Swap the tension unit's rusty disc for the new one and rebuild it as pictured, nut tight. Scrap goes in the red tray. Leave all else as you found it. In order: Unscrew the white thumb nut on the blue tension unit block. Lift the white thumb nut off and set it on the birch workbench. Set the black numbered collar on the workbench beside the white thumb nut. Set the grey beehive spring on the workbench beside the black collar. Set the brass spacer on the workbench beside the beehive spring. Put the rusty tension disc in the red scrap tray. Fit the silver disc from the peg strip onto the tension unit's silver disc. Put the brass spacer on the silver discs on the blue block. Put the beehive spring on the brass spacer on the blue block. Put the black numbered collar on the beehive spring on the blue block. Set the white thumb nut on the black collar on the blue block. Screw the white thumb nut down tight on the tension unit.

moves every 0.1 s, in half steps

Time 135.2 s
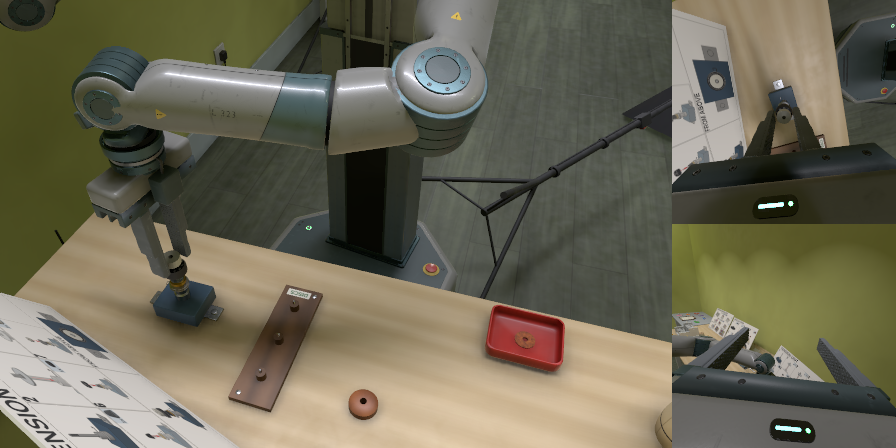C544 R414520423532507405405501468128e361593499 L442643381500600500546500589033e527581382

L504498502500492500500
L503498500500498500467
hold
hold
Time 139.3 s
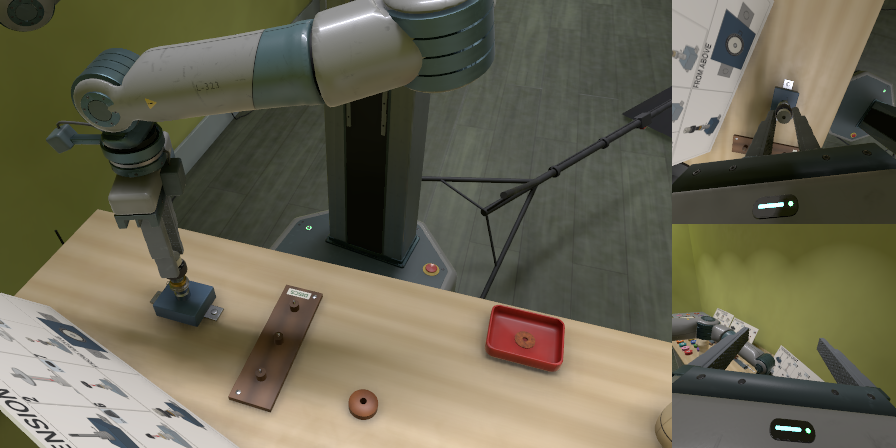C544 R414520423532507405405501468128e361592499 L442643381500600500495500600038e525557376

hold
hold
L503498500500474500500
L501498502500430500500
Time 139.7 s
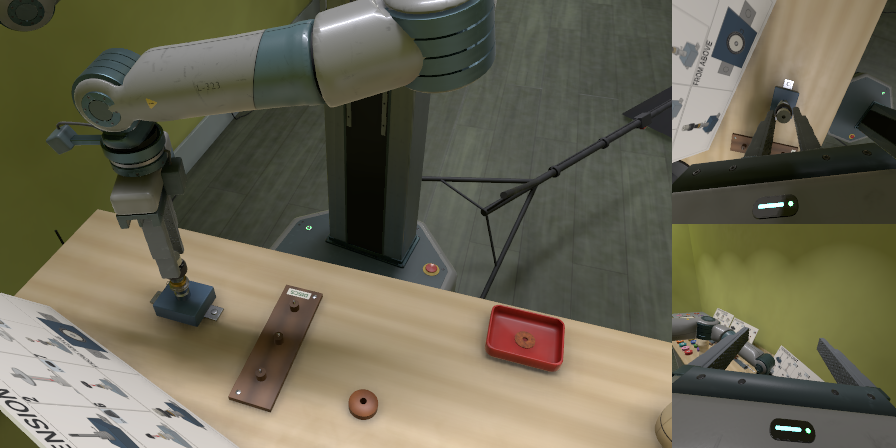C544 R414520423532507405405501468128e361592499 L442643381500600500489500599033e525558376

L501498502500390500500
L503498500498368501500e497512502
L503498500498360501500
L503498500500358500500
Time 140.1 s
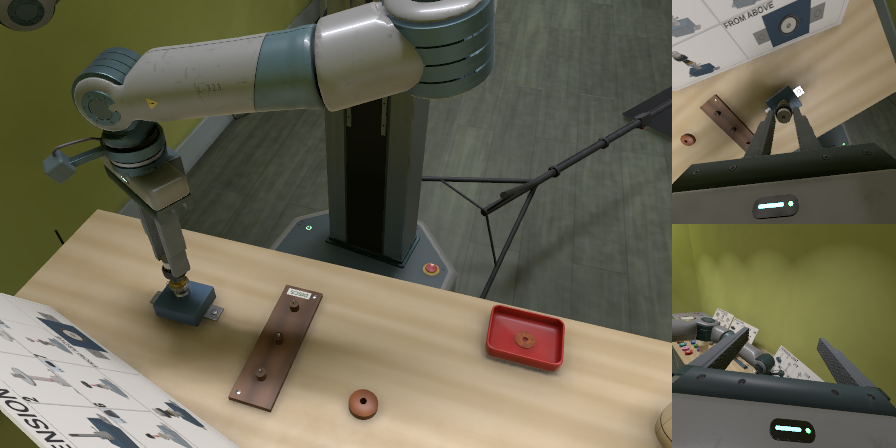C544 R414520423532507405405501468128e361592499 L442643381500600500432500573033e526559377

L503498500500358500500e500512503
L503498500500358500500
L503498500500358500500
L502498503500358500500
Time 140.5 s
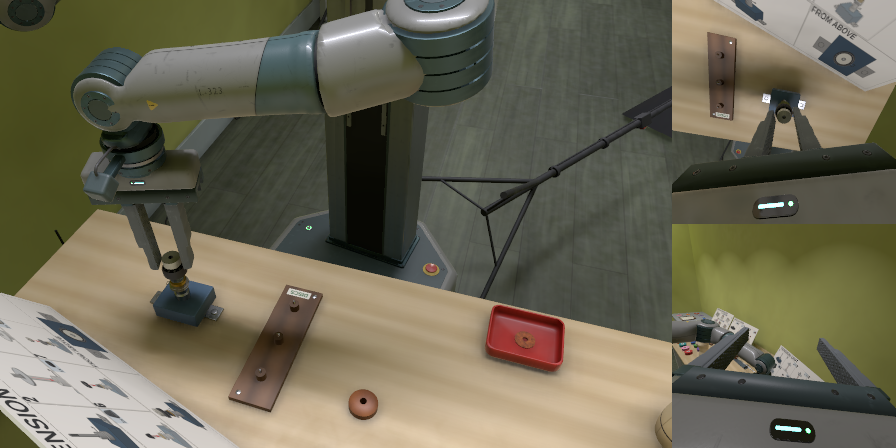C544 R414520423532507405405501468128e361593499 L442643381500600500401500489033e526562377

L503498500500358500500e498518504
L503498500500358500500
L503498500498358501500
L502498503498358501500e498516504
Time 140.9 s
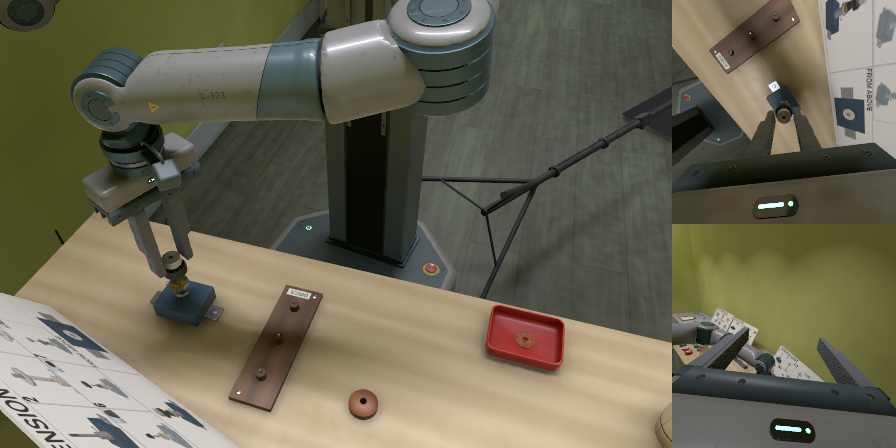C544 R414520423532507405405501468128e361593499 L442643381500600500441500420033e526565377

L504500502500358500500
L503498500500358500500
L503498500500358500500e496518505
L503498500500358500500
